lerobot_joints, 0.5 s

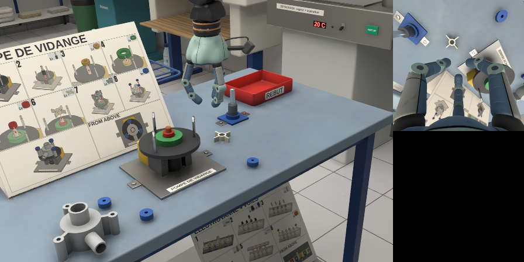R joints -15 29 91 -3 51 -93, 508 140 119, 1 0 -100, -34 94 0, 34, tips 0 -26 147, 22 12 146, -21 12 146. Torso joints 274. Base. Camera -247 751 514, 72 -54 -44, -62 -78 -5
{"j1.pos": -15.2, "j2.pos": 29.5, "j3.pos": 91.2, "j4.pos": -2.6, "j5.pos": 51.4, "j6.pos": -92.9, "grip.pos": 24, "thumb_x.pos": 0.0, "thumb_y.pos": -25.6, "thumb_z.pos": 146.6, "index_x.pos": 21.5, "index_y.pos": 12.3, "index_z.pos": 146.1, "middle_x.pos": -21.3, "middle_y.pos": 12.4, "middle_z.pos": 146.2, "t1.pos": 274.3, "forward.pos": 0.0, "left.pos": 0.0, "turn_left.pos": 0.0}

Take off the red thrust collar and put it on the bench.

{"j1.pos": -28.1, "j2.pos": 31.0, "j3.pos": 85.5, "j4.pos": -4.2, "j5.pos": 56.2, "j6.pos": -86.9, "grip.pos": 25, "thumb_x.pos": 0.0, "thumb_y.pos": -26.4, "thumb_z.pos": 147.0, "index_x.pos": 22.9, "index_y.pos": 13.0, "index_z.pos": 146.5, "middle_x.pos": -22.8, "middle_y.pos": 13.2, "middle_z.pos": 146.7, "t1.pos": 274.2, "forward.pos": 0.0, "left.pos": 0.0, "turn_left.pos": 0.0}
